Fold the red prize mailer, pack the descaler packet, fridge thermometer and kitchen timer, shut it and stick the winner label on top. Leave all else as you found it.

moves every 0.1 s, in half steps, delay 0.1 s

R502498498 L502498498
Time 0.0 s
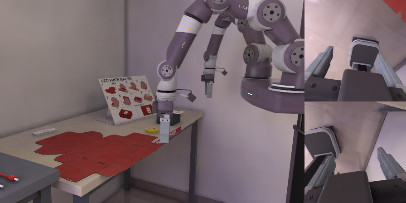C511 R580562643500600501508499600094e596446609 L510572473499600500508500600094e549457470

R489500489500496500500 L504496500500508500500
R469502476500490500495 L506494502500518500500
R445504457500482500500 L508492504500532500500
R419508441500476500491 L510488507500546500500
R404510430500470500500 L510484507502554500500
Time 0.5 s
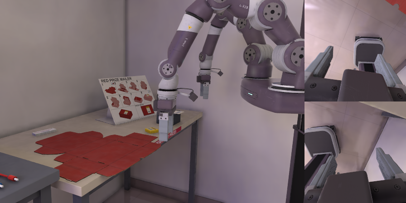C511 R570564636500600501498499600085e591446606 L512570474499600500527500596094e549456471

R397512423500466502496 L511484509502558500500
R395512421500466502500 L515484511500562500500
R395512421498466502496 L515482511500562500500
R393512421498466502500 L513482511500560498500
R391512421498466502496 L513484511500562498500
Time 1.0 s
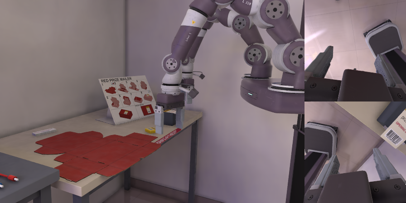C511 R541567615501600501467500594077e573450595 L515566477499600500575500566094e553452473

R389512421498466504500 L513484511500562500500
R391512421498466504496 L513482511500560500500
R391512421500466502500 L515484509500558500500
R391512421500466502496 L513486509500554500500
R396512425498468502500 L512488507500544498500
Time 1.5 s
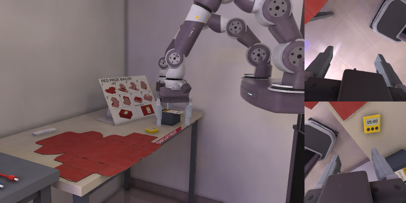C511 R510571592501600501438500579065e556460581 L518562481499600500599501513094e557448475

R404512432498470502500 L508490504500530498500
R421510443498476504500 L504494504500518500500
R444506458500482504500
R469502476500490502500
R489500491
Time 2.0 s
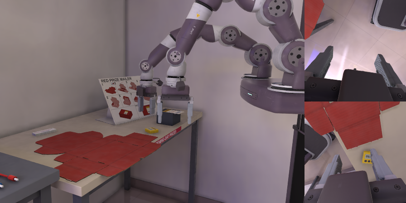C511 R489574577501600501422500563065e545475570 L519560482500600500600500492094e558446475

hold
hold
hold
hold
R502496500 L502498498
L504496498
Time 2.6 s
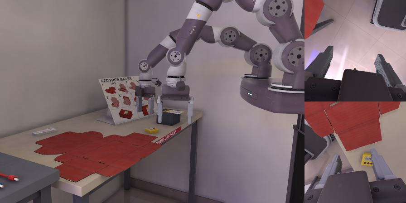C511 R488574576500600500422500562065e544476570 L519560482500600500600500493094e558446475

R504496500
hold
hold
hold
B502500500
B507500500
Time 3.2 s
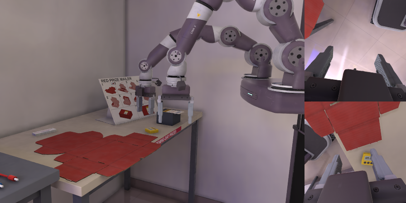C511 R489574577500600500422500562065e545476570 L519560482500600500600500493094e558446475

B513499500
B520499500
B527499500
B533499499
B538499499
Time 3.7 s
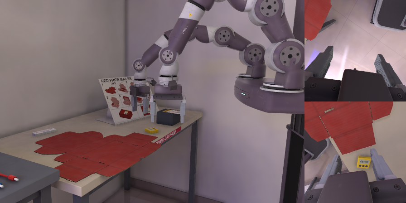C511 R480574578500600500422500562065e536476571 L511560483500600500600500493094e549446476

B543499500
B548498500
B553498499
B556498499
B559498500
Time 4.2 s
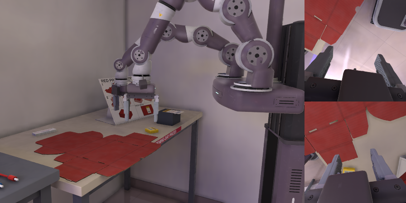C511 R455574581500600500422500562065e511476574 L486560486500600500600500492094e524446479

B561498500
B562498499
B562498499
B562498500
B561498500
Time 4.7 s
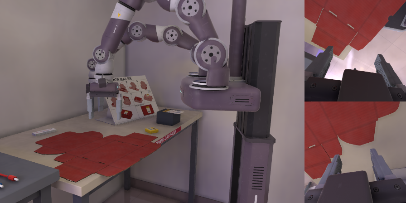C511 R421574585500600500422500563065e478476578 L452560490500600500600500492094e491446483

B560498499
B558498499
B555498499
B551498500
B546498500
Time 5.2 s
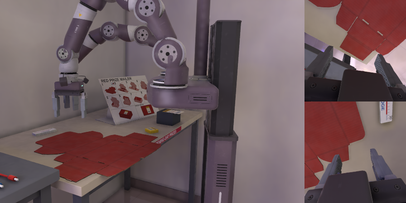C511 R389574589500600500422500563065e445476582 L419560494500600500600500492094e458446487

B542498500
B536499499
B530499499
L504498498 B525499500
B518500500
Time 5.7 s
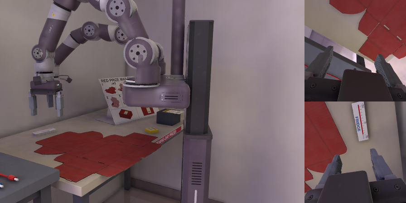C511 R367574592500600500422500563065e423475585 L397560497500600500600500492094e436446490

B511500500
B505500500
hold
hold
hold
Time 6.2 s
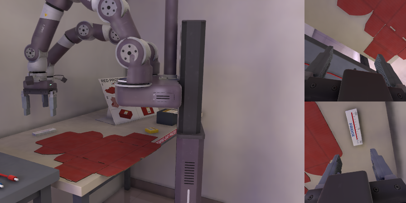C511 R362574593500600500422500563065e418475585 L392560497500600500600500492094e431446491

hold
hold
R502506500e498512500 L502508500e498510500
R504522500e500526500 L504522500e498526500
R504538498e498542500 L502536498e498540500
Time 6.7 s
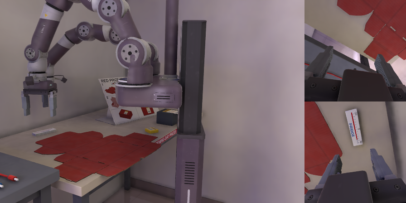C511 R362575593500600500422500563065e418477585 L391561498500600500600500492094e430447491

R502546498e498550500 L500546498e496548500
R500548500e498552500 L502550500e494550502
R500544500e498548500 L502544500e496546502
R502532500e500538500 L502532500e502538500
R504514500e502522500 L502514500e506524498
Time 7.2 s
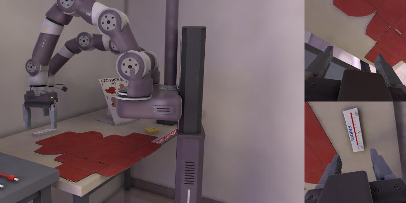C511 R362587593500600500422500563065e417489585 L391574497500600500600500492094e430459491

hold
hold
hold
hold
R489516487
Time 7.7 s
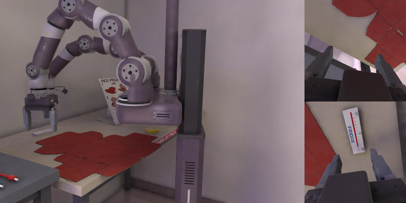C511 R362589593500600500422500563065e418491585 L392576498500600500600500492094e431462491

R477534477500502500500
R470552472500504500500 L502500498
R468562472500504502500
R481558481
R495544492
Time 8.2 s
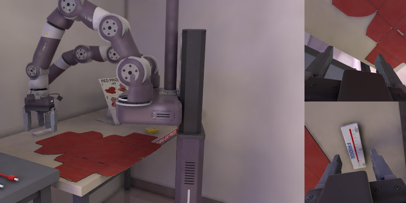C511 R355600587501600500424501565065e414505582 L391576497500600500600500492094e431462491

R500526498
R500510500
R502502500
R502500500
hold
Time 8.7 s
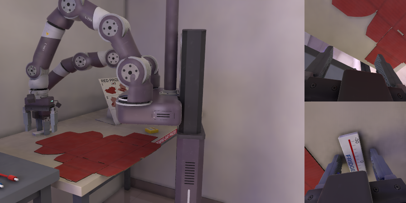C511 R354607586500600500424500565065e413512582 L392576497500600500600500492094e431462491

R502500500500500500460
R502500500500500500460
R502500500500500500460
R502500498500500500490 L502498500
R502500498500500500490
R504500500500500500490
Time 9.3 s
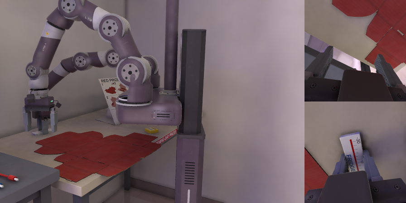C511 R354607586499600500424499565035e413512582 L392576497500600500600500492094e431462491

hold
hold
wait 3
R502474500
R504448500
R515420509498492498500
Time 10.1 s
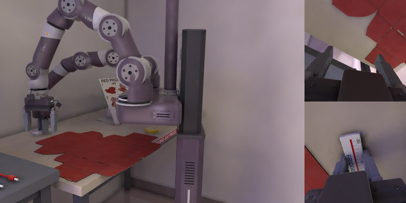C511 R354605586499600500424499565035e413510582 L391576497500600500600500492094e431462491

R533408524498480498500
R561424548500462500500
R588450570500446498500
R594466574500442498500
R586474567500446498500
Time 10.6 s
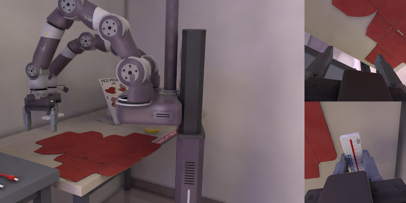C511 R367586596499600500409499542035e421486588 L392576497500600500600500492094e431462491

R565480552500458498500
R544486535500470498500
R525492518502484498500
hold
hold
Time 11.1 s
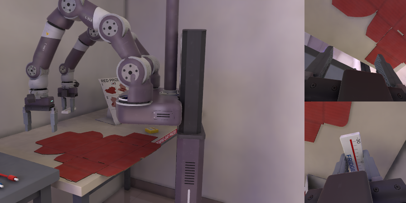C511 R382582609500600500400500508035e429476595 L392576498500600500600500492094e431462491

hold
hold
B494503494
B483508482
B472513470
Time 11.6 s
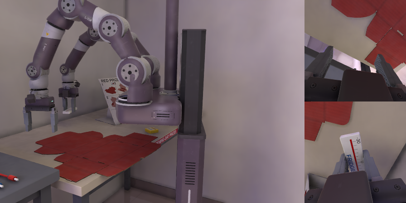C511 R384583610501600500400501510035e430476595 L392576498500600499600500490094e431462491

B462518460
B454522452
B449525446
B446527442
B446528441
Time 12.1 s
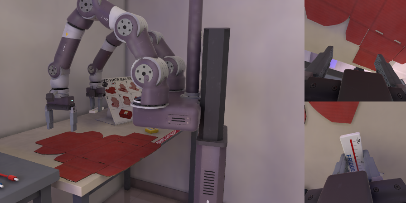C511 R424582615500600500404500527035e463475592 L412576503500600499596500473094e447462489

B448527443
B452524448
B458520456
B467515465
B478510476
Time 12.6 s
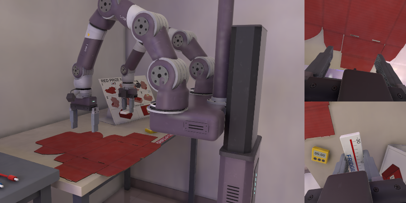C511 R466582611500600500411500546035e502476582 L433576505500600500589500455094e465462484

B489505488
hold
hold
hold
hold
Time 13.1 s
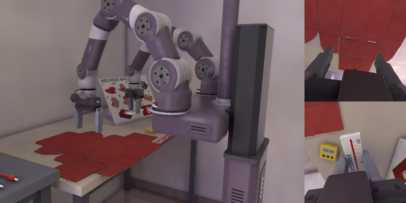C511 R473582611500600500412500548035e510476578 L436576505500600500588500452094e469462483

hold
hold
hold
R509514513
R520530527
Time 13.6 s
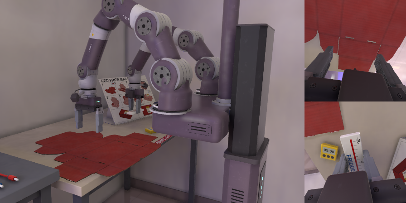C511 R473583611500600500412500548035e510476578 L436576505500600500588500452094e469462483

R533546544
R541558555500502500500
R539564552
R531562544
R518552525
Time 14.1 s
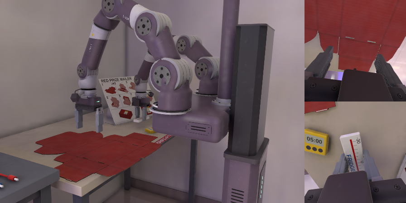C511 R482598624501600499413501549035e512487589 L436576505500600500588500452094e469462483

R508540506
R502524500
R500512498
hold
R502500498500500502517
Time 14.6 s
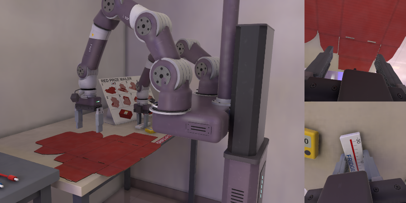C511 R483607627500600500413501549035e512496592 L436576505500600500588500452094e469462483

R502500498
hold
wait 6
R500496496
hold
R500498498
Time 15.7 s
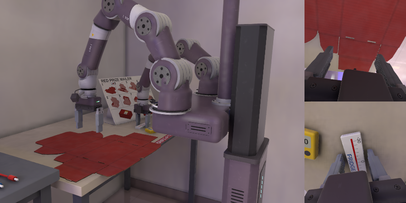C511 R483607627500600499413500549052e512496593 L436576505500600500588500452094e469462483

hold
R502494498
R502474498
R502450492502502500503
R506440462
R511440427
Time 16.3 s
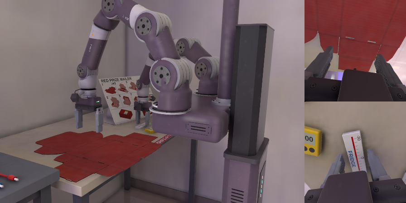C511 R484601626499600500413499550055e513491591 L436576505500600500588500452094e469462483

R515452395
R518468377498500498505
R520474369
R520474367498498498503
R522474369
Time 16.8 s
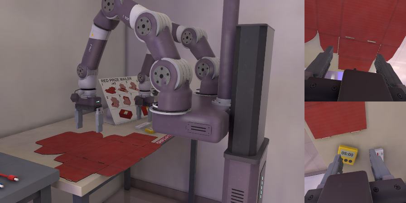C511 R487590598500600501413499550060e514472575 L436576505500600500588500452094e469462483

R522476369496500500503 L502498498
R522476369
R520474369498500500503
R520474369
R522476371
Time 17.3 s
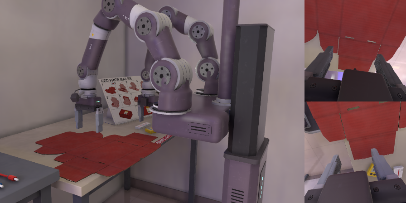C511 R493583563499600501413499549069e516460553 L436576505500600500588500452094e469462483

R519478381
R517480393496500498503
R513484417
R509490444
R508494470
